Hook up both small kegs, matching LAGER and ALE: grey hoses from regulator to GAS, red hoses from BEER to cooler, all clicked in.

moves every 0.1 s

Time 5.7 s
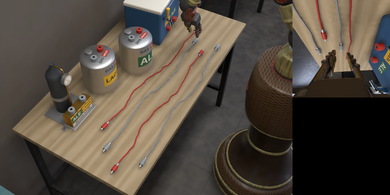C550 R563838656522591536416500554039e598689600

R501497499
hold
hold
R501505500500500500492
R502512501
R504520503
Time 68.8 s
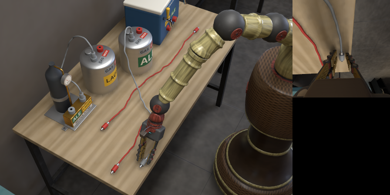C550 R496859468478591465584500446031e574715519

R501498501499500501469
hold
R502498501500500500500
hold
hold
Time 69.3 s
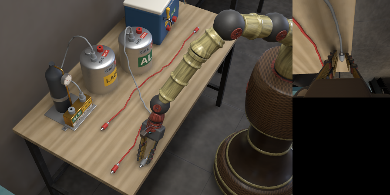C550 R496859468477591464584500446025e574715519

hold
hold
hold
hold
hold
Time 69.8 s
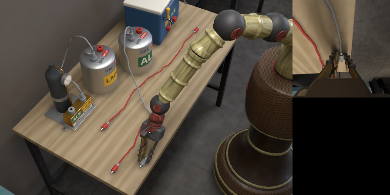C550 R496859468477591465584500446019e574715519

hold
hold
R502493501
R502485501
R499473502501499501500
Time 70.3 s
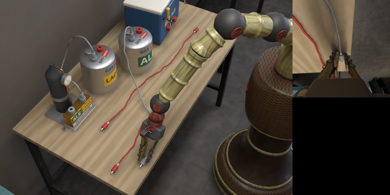C550 R496857468477591464584500446018e575713519

R496461505502497501500
R491457510506493503500
R485460516512487505500
R480469519516483507500
R477477521518481508500
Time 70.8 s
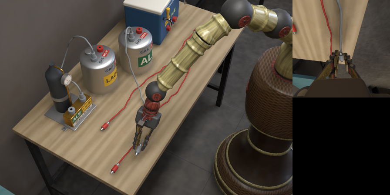C550 R489838473476593474592513462018e580704522

R477484522519481509500
R476487523519481509500
R476488523520481509500
R475490524520481509500
R475490523520482510500
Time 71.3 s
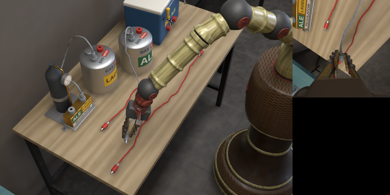C550 R476833485467594496594533502018e579705521

R475490523519482510500
R476489523520482510500
R476489523520482510500
R475489523520482510500
R475490523520482510500
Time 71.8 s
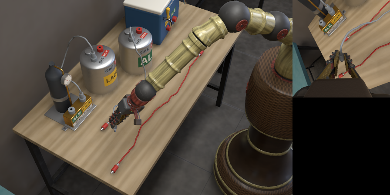C550 R463828496450586513581540543018e578707521

R475490523520482510500
R476490523520483510500
R476490523520483511500
R475491523520483511500
R475492522520483511500
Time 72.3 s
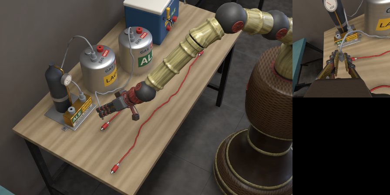C550 R449823508431569522555531577018e575710523

R473492521520482510500
R472494519520482510500
R471496518520483510500
R469500517518485510500
R465501516515487508500
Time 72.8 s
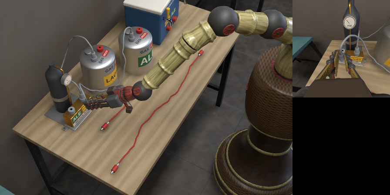C550 R433821517415548519526508596018e570719528

R464503515510491506500
R464504513
R469505510502498502500
R475504506
R485503504
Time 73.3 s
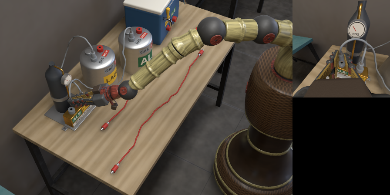C550 R415824522411542516518500598018e562734532

hold
R501499502
hold
hold
hold
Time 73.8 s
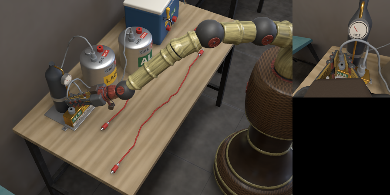C550 R413825522411542516517500598018e561736532

R502505501499500500500
R502511501498500501500
R503513501
R503509501
R503506501
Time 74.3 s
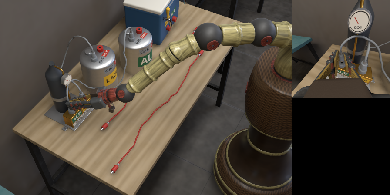C550 R413830522410542515517501598018e560740532

R503506501
R503508501500500499500
R503511501500500498500
R503512501
hold
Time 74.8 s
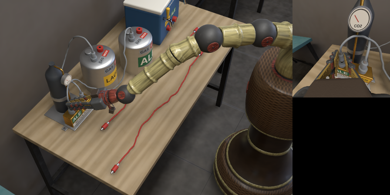C550 R413831522410540516518501598018e560743532

hold
hold
hold
hold
R504511502
R504509502
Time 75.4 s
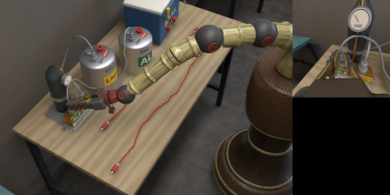C550 R413831522410540516518501598018e560743532

R505507502
R505506502
hold
R505505502
R505504502
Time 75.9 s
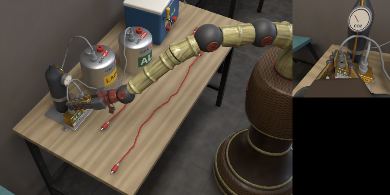C550 R413831522410541515518502598018e560742532

R506503502
R506503501
R505503500500500498500
R503500503
R503501503
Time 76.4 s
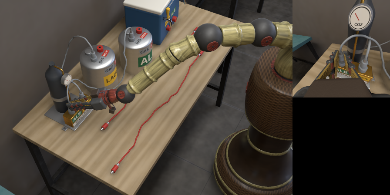C550 R414831522411542515517502598018e560741532

R503502503499499499500
R503503502
R503504502499500498500
R504505501499500499500
R504506501498499499500
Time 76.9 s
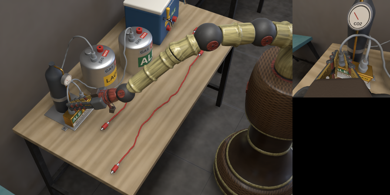C550 R414832522411543514517503599018e560741533

hold
R504505501499500498500
R504505501499500498500
R504505501
R504506501
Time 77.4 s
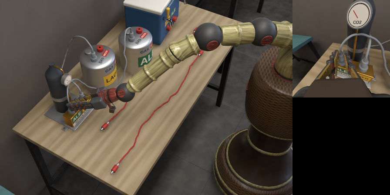C550 R414832522411544513516505599018e560741533

hold
R502498501500500500500
hold
hold
hold
hold
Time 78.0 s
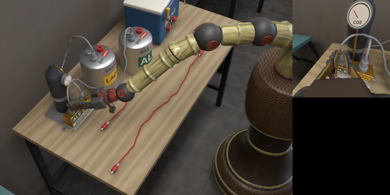C550 R414832522411544513516504599018e560741533

R503502500
R503507500500500499500
R504512500501500498500
R504517500
R505521500500500497500
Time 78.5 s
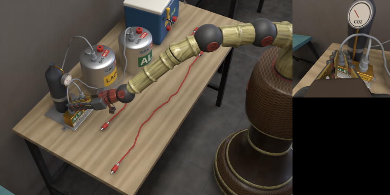C550 R414833522411543514517503599018e560743533

R506525500500500495500
R506530500
R507534500500499494500
R508537500
R508541500501499492500
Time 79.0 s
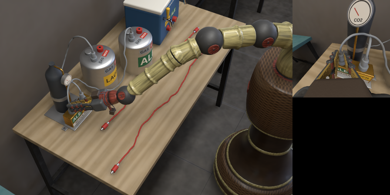C550 R414834522410542515518503598018e559747532

R508541500
hold
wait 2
R507534500500499492500
R506527500500499494500
R505517500500499496500
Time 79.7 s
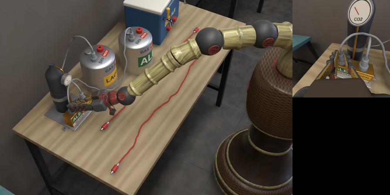C550 R414834522410541515518503598018e559747532

R503507500500499498500
R502500500500500500500
R502495500500500501500
R501493500
hold
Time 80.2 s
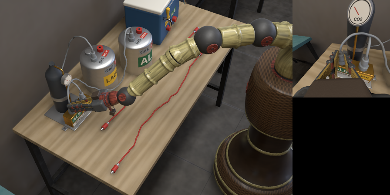C550 R414834522410541516518503598018e560744532

hold
R504496501500500500500
hold
hold
hold
R504496501500500500521
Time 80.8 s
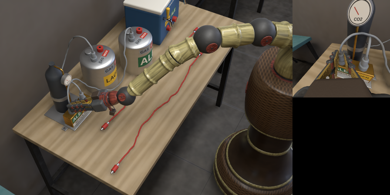C550 R414834522410541515518503598018e560743532

hold
hold
hold
hold
R502498502
hold
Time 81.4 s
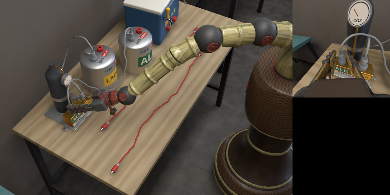C550 R414833522410541515518503598039e560742532

hold
R503498501
R508494500500499501500
R514490498
R525485497
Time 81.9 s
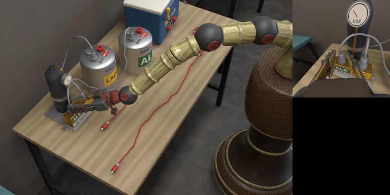C550 R416832522410541515517503598039e561739532

R535484496499501500500
R536487498495507498500
R530493500489514496500
R521498501485519495500
R516501501484521495500
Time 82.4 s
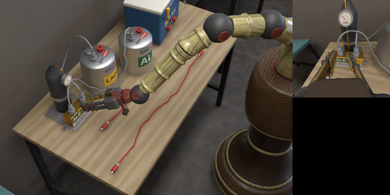C550 R431827521414546523533515593039e567726528

R513500501483521495500
R513500501483520495500
R512499503482519496500
R513502502482519495500
R512502502482518495500
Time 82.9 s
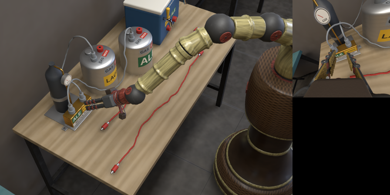C550 R437829521429562534564536568039e568724525

R511501501482518495500
R511501502481518495500
R511502502480517494500
R511502502480516494500
R510502502480516494500
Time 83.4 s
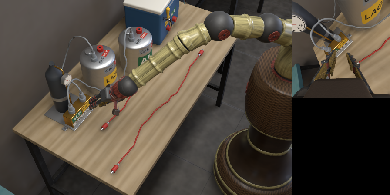C550 R442831521447579529584545531039e567723528

R510503501479516493500
R510503501479515493500
R510503501479514494500
R510503501479514494500
R509503501478514493500
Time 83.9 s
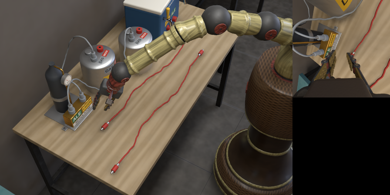C550 R446834521462592510592539491039e565722535

R508503501478514493500
R508505501478514493500
R508505501478514493500
R509506500478514493500
R509508500479513494500
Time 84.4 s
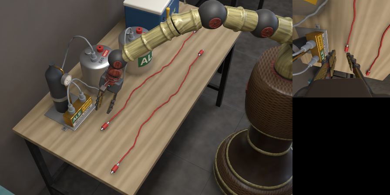C550 R449836521472594481588517457039e563723545

R509513499482511494500
R507517498485509495500
R505519498491506497500
R503519498496503499500
R502512498
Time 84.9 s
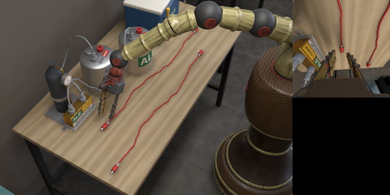C550 R451845519475590465582500443039e560729550

hold
hold
hold
hold
hold
hold
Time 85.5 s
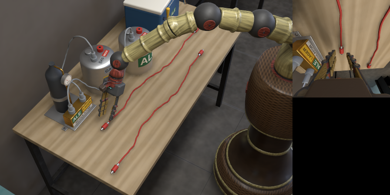C550 R451847519475590465582500443039e560730550

R502498500
hold
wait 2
R501503500500500500492
R500508498
R500514497
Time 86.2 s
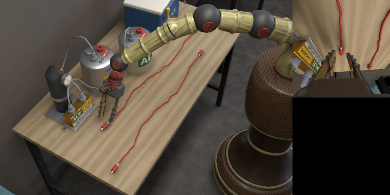C550 R451850518476591465582500443039e560732550

R499516497500501500500
R500515498
R500513498
R500510498
R501508499
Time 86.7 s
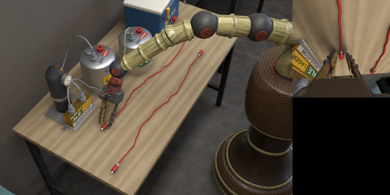C550 R450858517476591466581500442031e558739549

R502504500
hold
hold
hold
R501498500500500500469
hold
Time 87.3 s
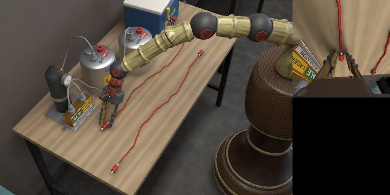C550 R450859517475591466581500442031e557740549

hold
hold
hold
hold
hold
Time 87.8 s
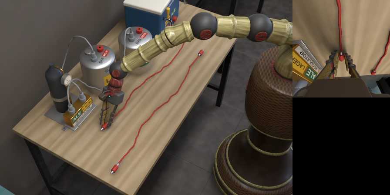C550 R450859517476591466581500442020e557740549

hold
hold
hold
R502496501
R502489501
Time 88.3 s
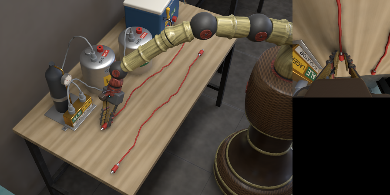C550 R450859517476591466581500442019e557740549

R502480501
R504467504
R507458508503498501500
R511452517509494502500
R517454524515489503500
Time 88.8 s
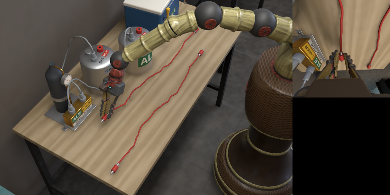C550 R452843520475592469583505445019e562726549

R521461532519487503500
R524467538522485502500
R526473541524485501500
R526475543524485501500
R527475543524485501500
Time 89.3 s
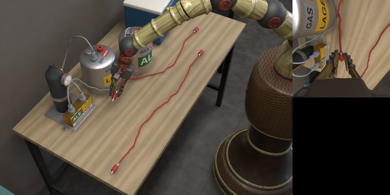C550 R464827539474597498593525473019e572705549

R527474543524486501500
R528475543524486501500
R527475543524485501500
R527475544524485501500
R527474544525486501500
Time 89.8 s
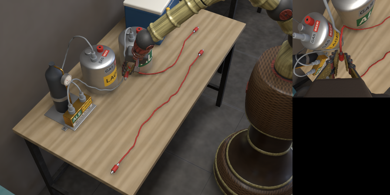C550 R477814561467590529594531510019e585690550

R528474544525486500500
R528474544525486500500
R528474545524486501500
R528474546524487501500
R529473547525487501500
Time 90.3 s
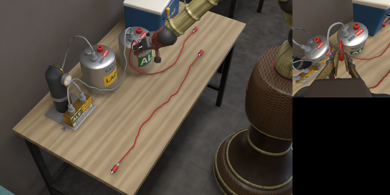C550 R490802584455572553587521545019e598679553

R527473548525488501500
R522476549524490502500
R514481551522493502500
R503489549517497502500
R495496545511500502500
